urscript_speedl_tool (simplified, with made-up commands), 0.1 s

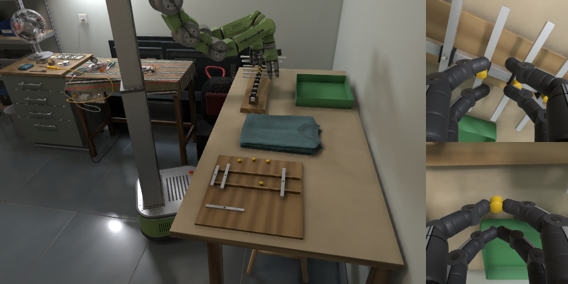R 297 673 1673, 18 98 -4, 20 0 98, 11, tips 18 -14 146, 18 13 146, -18 5 147, -18 -6 146. L 222 679 1879, 0 100 0, -17 0 99, 17, tips 18 16 147, 18 -16 146, -18 -16 147, -18 17 146. Base. Camera 827, -2 54 84, 100 4 0

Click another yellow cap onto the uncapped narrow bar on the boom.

right: speedl(in_tool([0.160, 0.226, 0.003, 0.00, 0.00, 0.00]), a=5)
right: rq_move(255)
right: set_thumb([0.000, 0.000, 0.000])
right: set_index([0.000, 0.000, 0.000])
right: set_middle([0.000, 0.000, 0.000])
right: set_ring([0.000, 0.000, 0.000])
left: speedl(in_tool([0.035, 0.251, -0.031, 0.00, -0.04, -1.01]), a=5)
left: rq_move(219)
left: set_thumb([0.000, 0.000, 0.000])
left: set_index([0.000, 0.000, 0.000])
left: set_middle([0.000, 0.000, 0.000])
left: set_ring([0.000, 0.000, 0.000])
set_base([0.000, 0.000, 0.00])
